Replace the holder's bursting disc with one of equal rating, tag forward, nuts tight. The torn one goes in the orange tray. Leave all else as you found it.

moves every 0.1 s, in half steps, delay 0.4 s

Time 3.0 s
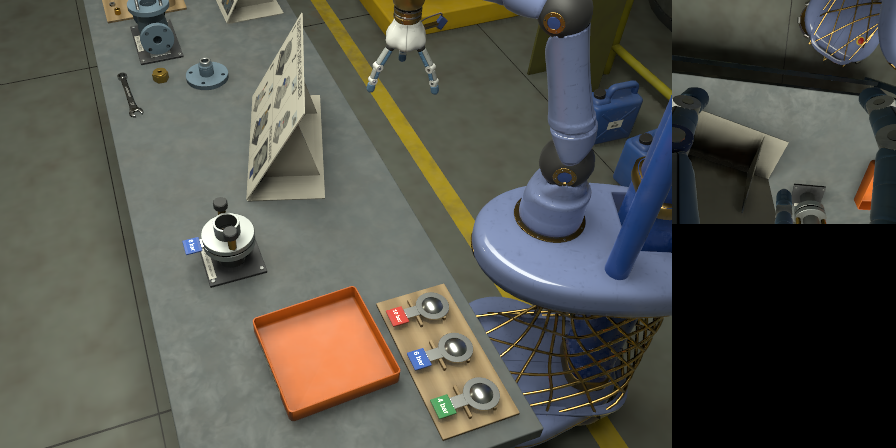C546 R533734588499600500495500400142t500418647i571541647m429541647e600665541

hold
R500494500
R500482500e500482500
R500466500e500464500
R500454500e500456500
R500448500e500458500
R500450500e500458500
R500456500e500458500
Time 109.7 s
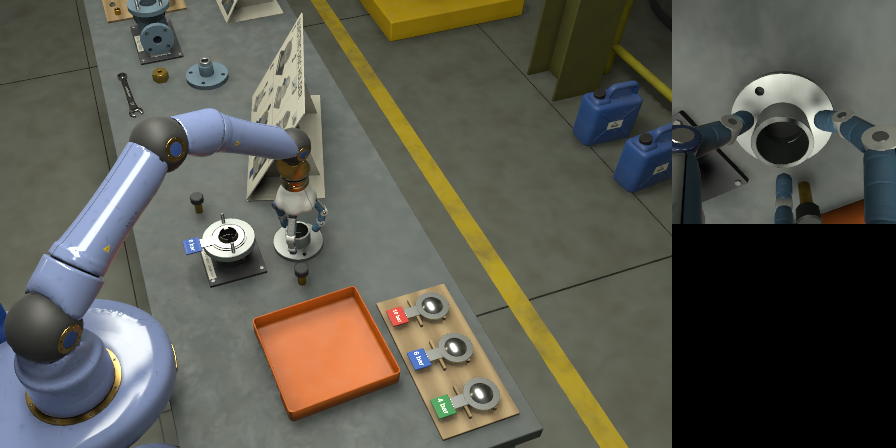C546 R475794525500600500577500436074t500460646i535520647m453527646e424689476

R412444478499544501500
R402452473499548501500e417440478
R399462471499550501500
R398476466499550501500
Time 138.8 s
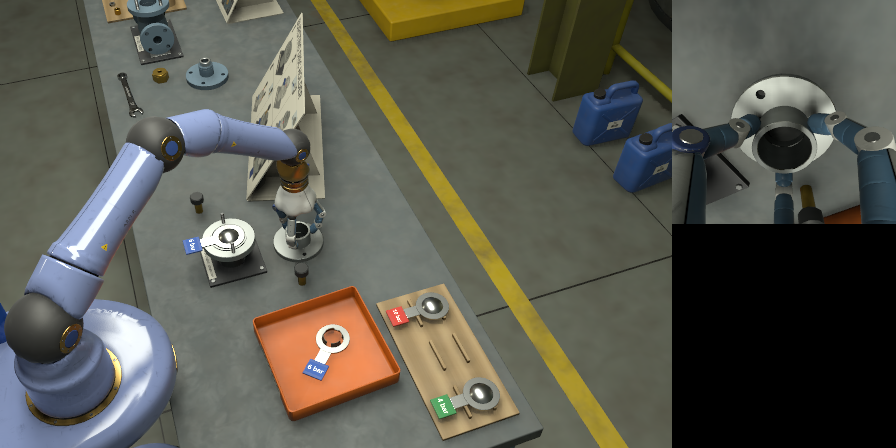C546 R475796526500600500577500436051t500468646i529516646m470518647e422692478

Rm548471461
R501494499
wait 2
R500486500
R500476500
R497456497
R493438495
R486416494
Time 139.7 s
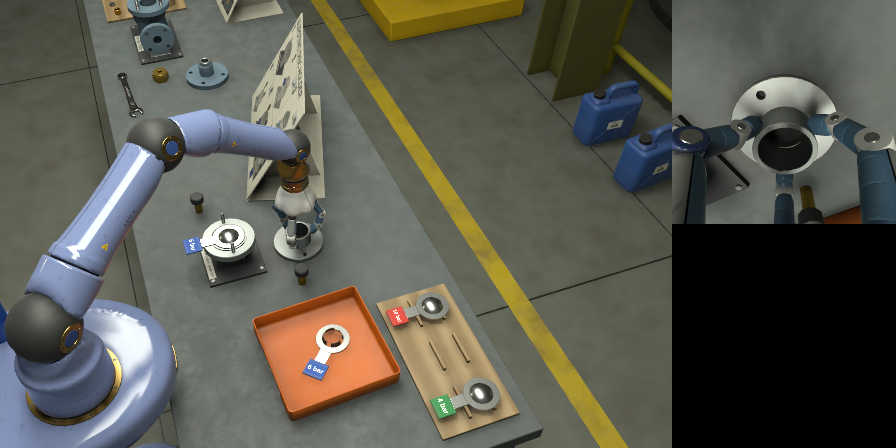C546 R475796526500600500576500436049t500469645i528516646m470518646e422692478

R478408491501500501500
R465412486
R453420481t500538478i453474462
R437432476
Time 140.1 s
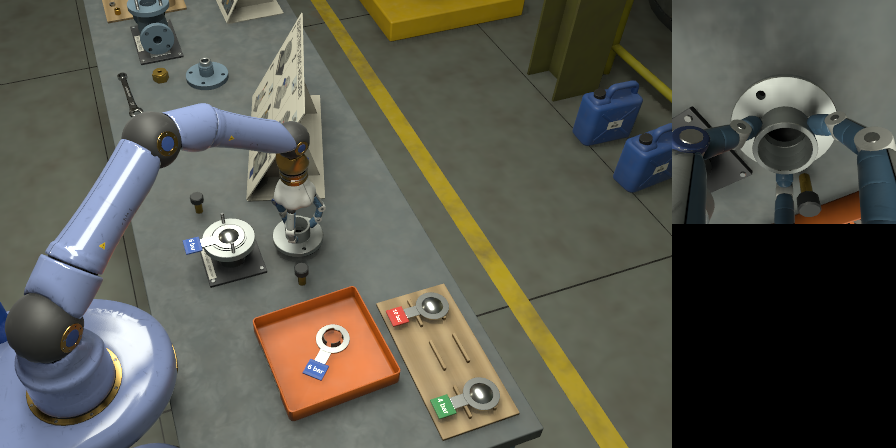C546 R474789525500600500577500436049t500469645i528516646m470518646e421687477

R425446474
R418462473
R415476473
R418490473e447464475
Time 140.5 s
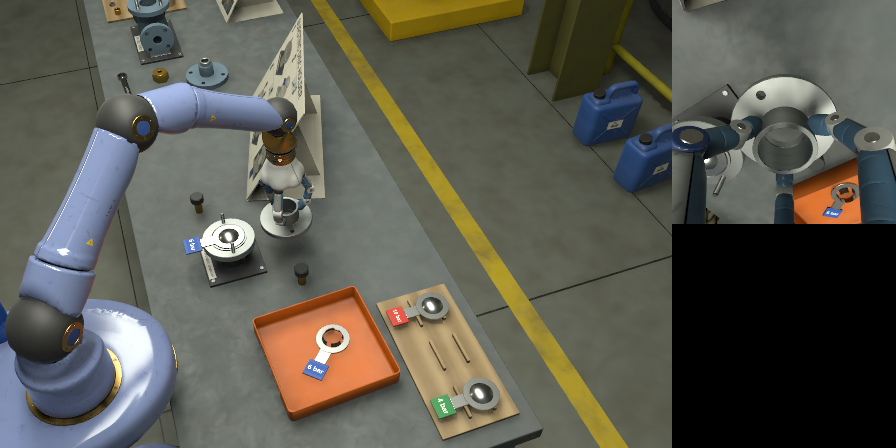C546 R467772523500600501577501436049t500469645i528516646m470518646e414674471

R426500476e455474481
R444506484
R464508490
R483508494
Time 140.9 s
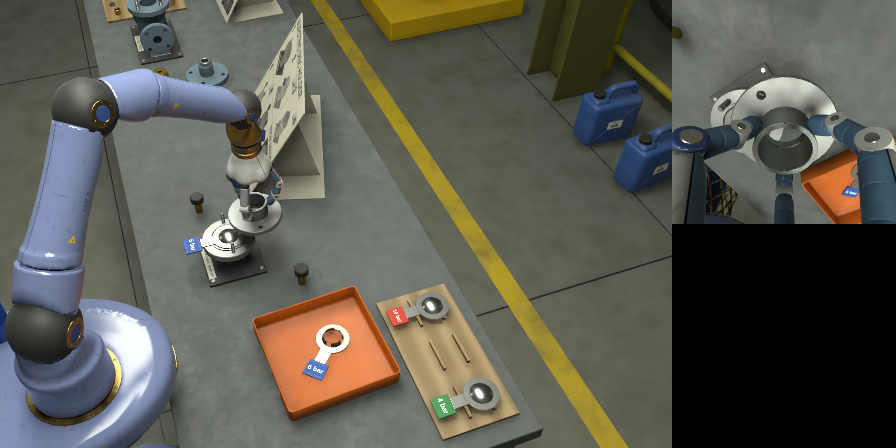C546 R451764517500600501577501436049t500469645i528516646m470518646e403662463

R493504498
R499498499
hold
hold
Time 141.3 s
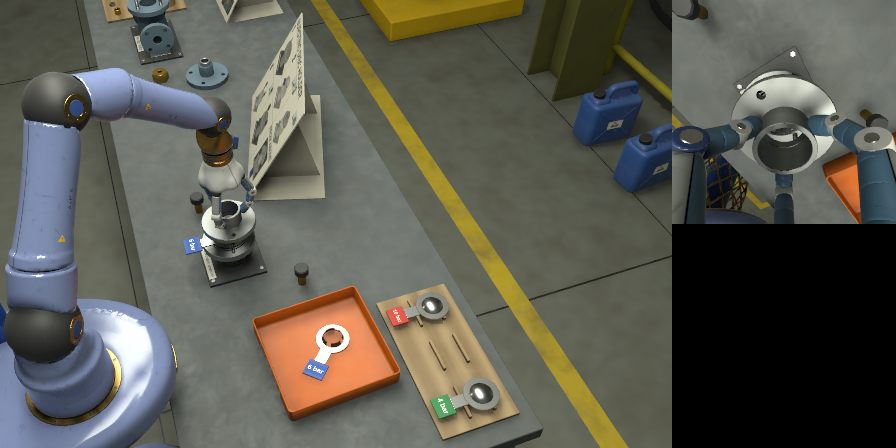C546 R439767513500600501577500436049t500469645i528516646m470518646e396658461

hold
hold
R499496499
hold
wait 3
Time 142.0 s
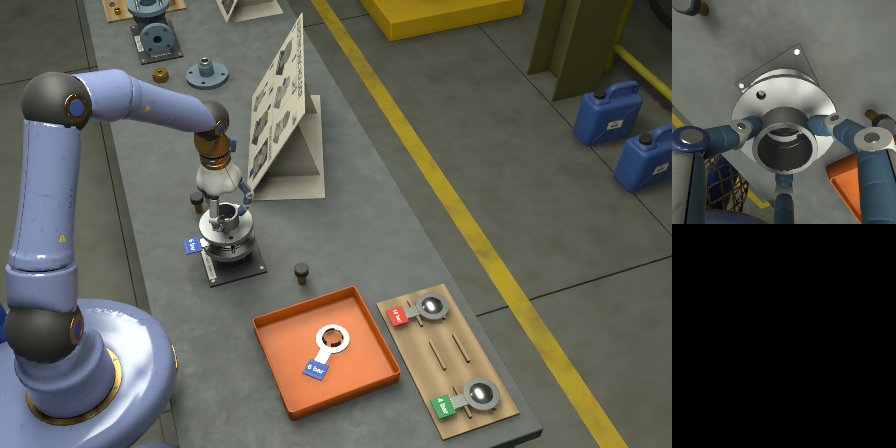C546 R438768513500600500577500436049t500469645i528516646m470518646e396658461

R500496500
R500500500
R499502501
R499502499
R499502499
R499500499
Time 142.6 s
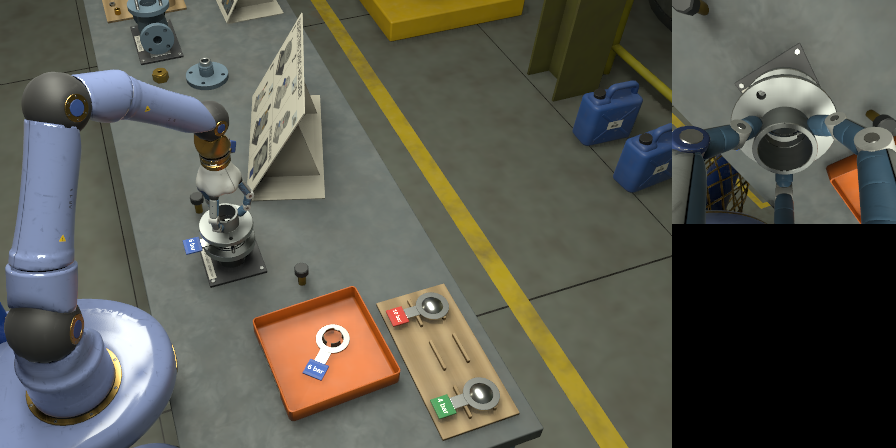C546 R438768513500600500577500436049t500469645i528516646m470518646e396658461

R500498500
hold
hold
hold
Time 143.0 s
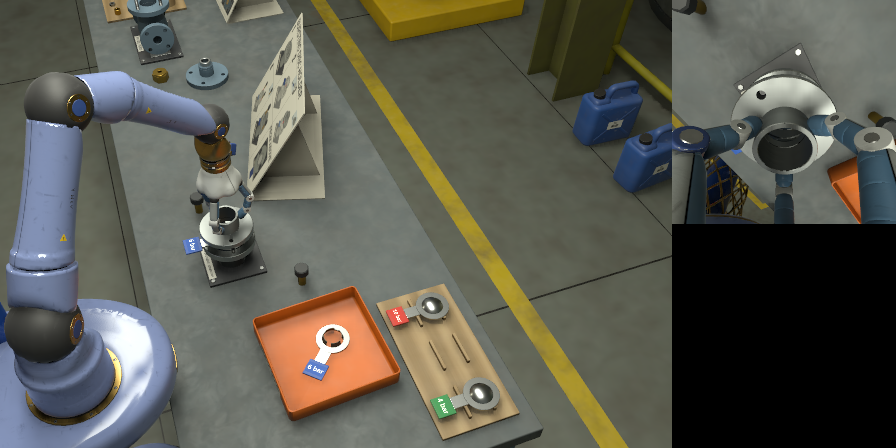C546 R437771513500600500577500436049t500469645i528516646m470518646e396659462

R499494499i453474462m549472460
R499498499
R500504500
R501508499
R501510499
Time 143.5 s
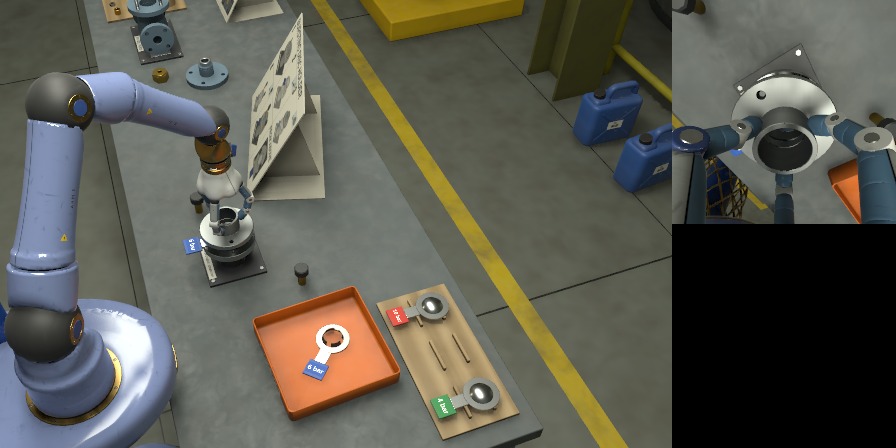C546 R437771513500600500577500436049t500469645i528516646m470518646e396659462

R499510499
R499506499
R499500499
R500496500
